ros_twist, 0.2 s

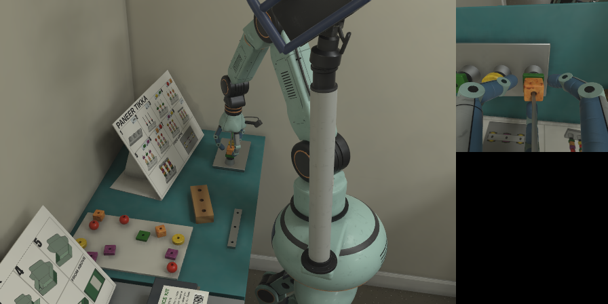R 317 -217 80, 0 0 -100, 28 96 0, 47, tips 0 -32 146, 28 17 146, -26 15 146. Base. Camera -152 996 978, 30 -76 -58, -92 -39 4

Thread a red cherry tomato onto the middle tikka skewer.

twist: {linear: {x: 0.000, y: 0.000, z: 0.000}, angular: {x: 0.00, y: 0.00, z: 0.00}}
gripper: {position: 0.046}
thumb: {thumb_x: 0.000, thumb_y: 0.000, thumb_z: 0.000}
index: {index_x: 0.000, index_y: 0.000, index_z: 0.000}
middle: {middle_x: 0.000, middle_y: 0.000, middle_z: 0.000}
cmd_vel: {linear: {x: 0.000, y: 0.000}, angular: {z: 0.00}}
